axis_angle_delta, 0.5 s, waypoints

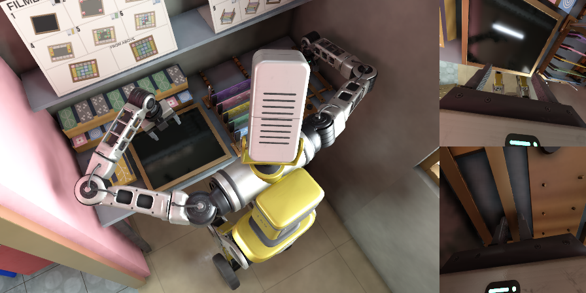R 408 -540 840, 0 -1 -100, 8 100 -1, 21. L 388 149 1048, -2 -21 -98, 0 -98 21, 85. Base. Camera -210 321 2049, 38 -25 -89, -57 -82 -1

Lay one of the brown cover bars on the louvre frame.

right position: 0.0 1.4 2.6; rotation: 0.57 0.74 0.35 0.1; gripper: 0.0
base: 0.0 0.0 0.0
